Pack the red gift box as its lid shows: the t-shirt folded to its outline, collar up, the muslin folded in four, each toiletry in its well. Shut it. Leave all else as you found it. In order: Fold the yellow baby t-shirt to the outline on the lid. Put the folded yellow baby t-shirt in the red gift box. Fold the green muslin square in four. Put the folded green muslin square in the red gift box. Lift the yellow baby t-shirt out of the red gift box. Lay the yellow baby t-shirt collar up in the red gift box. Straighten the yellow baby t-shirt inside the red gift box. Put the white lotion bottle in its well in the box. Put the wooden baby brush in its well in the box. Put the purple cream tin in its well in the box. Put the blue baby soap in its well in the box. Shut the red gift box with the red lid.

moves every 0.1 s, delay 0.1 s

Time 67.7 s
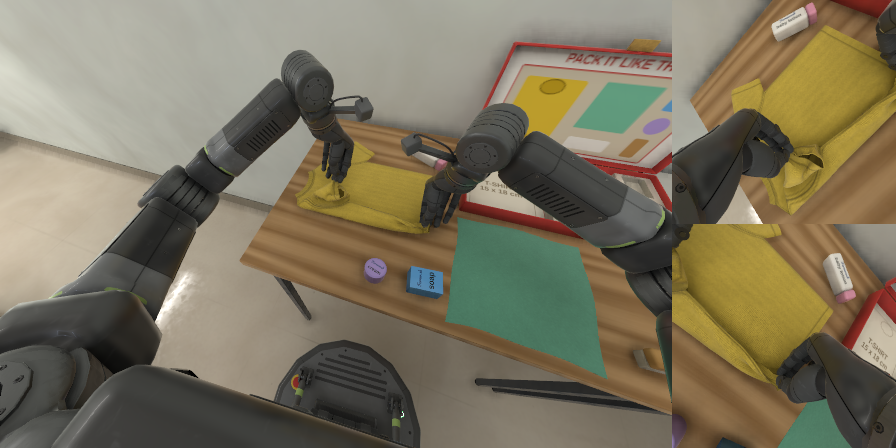C557 R547608318484589456520546586000t514545622i517557626m504553624r488549622l472551610e609572268 L498600347486591462448461424000t514450620i521446625m504447624r488450622l473449609e427578313

R501502503495500501500m500494497 L503510510496497502500
R501502502495500501500 L503510509497497502500
R501502502496500502500 L502511509497497503500
R501502502495500502500 L502511508497497503500
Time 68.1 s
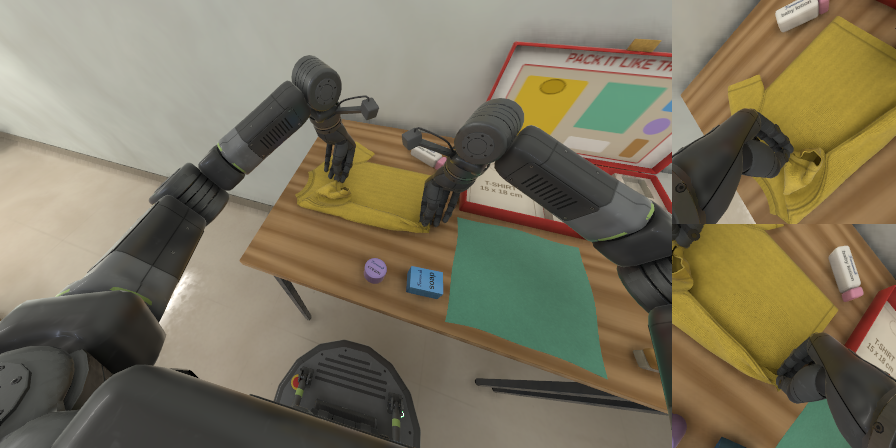C557 R547608319483585450519553583000t514545622i517557626m504553624r488549622l472551610e607572269 L499605351485589457452455425000t514450620i521446625m504447624r488450622l473449609e432577314

R501502502495500501500 L502510507497497502500
Re498497502 L501506504
hold
hold
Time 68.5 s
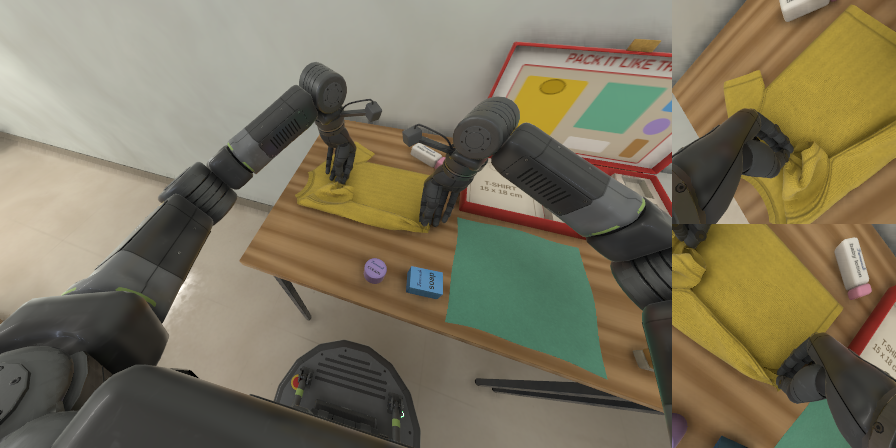C556 R548609320481582446518557580000t514545622i517557626m504552624r488549622l472551610e606572271 L499609354484587453456451425000t514450620i521446625m504447624r488450622l473449609e435578314

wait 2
L500499499
hold
L500499500
L501499503
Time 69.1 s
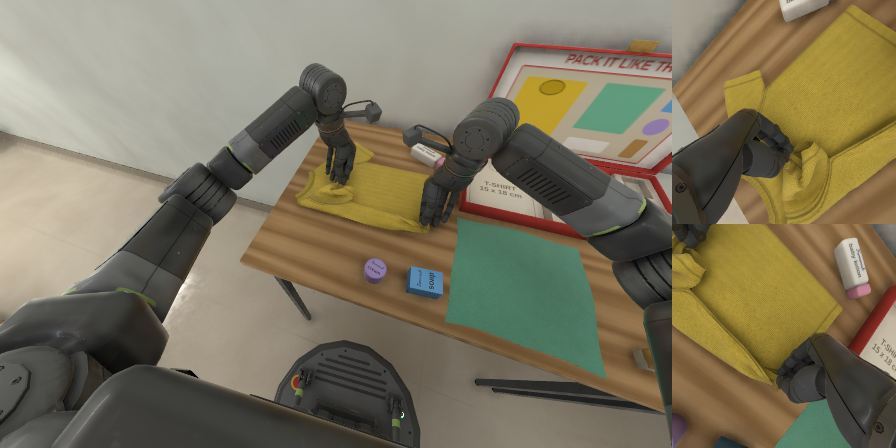C556 R548610320482582446518557580000t514545622i517557626m504552624r488549622l472551610e606572271 L499609354484587453456451425000t514450620i521446625m504447624r488450622l473449609e435578314

R499500499 L502499506
R500501499 L503499506
Rt504521490i503483493m501496498r499502500l500502500 L502499505t504485492i499513495m500505498r499499500l500498500
Rt503506497i503492497m500503500r499508501l499507500 Lt503499499i499503498m500498500r499493500l498492500
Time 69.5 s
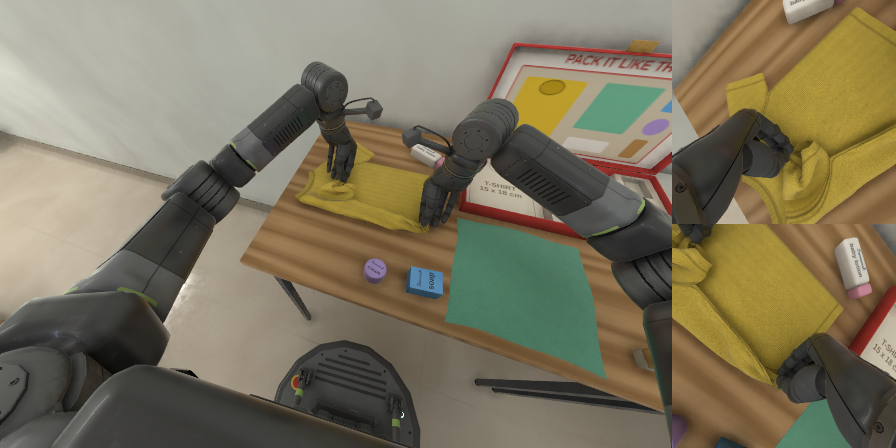C556 R548610320482582446518557580000t514545622i517557626m504552624r488549622l472551610e606572271 L500609356484587453456451425000t514450620i521446625m504447624r488450622l473449609e437577315

Rt501489501i503504499m500510501r500513501l500514500 Lt502516503i500492500m500490501r500486501l499486501
Rt500483502i502508499m500512501r500516501 Lt501521504i499489500m500488501r500485500l500487500
Rt500481502i501510500m500511501r500510499 Lt501520504i500490501m500489501l502493500
Rt500489501i501507500m500508501r500505499l501505500 Ll501495499
